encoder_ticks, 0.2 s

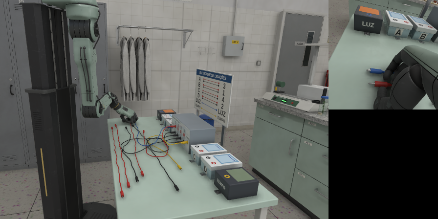R joints -100 2 93 -40 -81 105, 128 496 -2, -2 36 -93, 100 7 0, 9, tips 22 37 129, 23 77 130, 8 53 90, -13 48 80. Torso joints 705. Base. Camera 680 -1023 528, -18 95 -25, 98 20 3
910,2068,3107,1595,1128,3240,9,22,37,129,23,77,130,8,53,90,-13,48,80,705,0,0,2048

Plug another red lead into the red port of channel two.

910,2068,3106,1597,1129,3239,9,22,36,129,24,77,130,8,52,89,-13,48,79,705,0,0,2048
